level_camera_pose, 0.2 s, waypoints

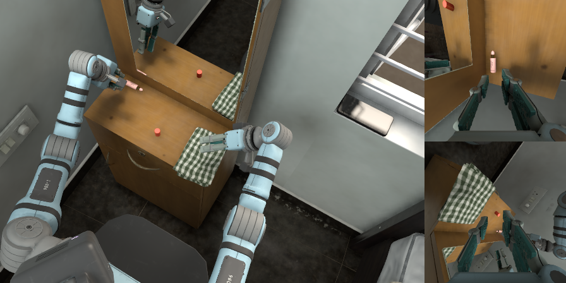R 54 1080 483, -68 70 19, -73 -63 -27, 30. L -243 1125 722, 21 91 37, -43 43 -80, 26. Camera 1226, 5 91 41, 100 -5 0
R513770371432570519427437473030 L439781430521591537457543420026

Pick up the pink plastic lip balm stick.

R513773370432570519427437474030 L439784430
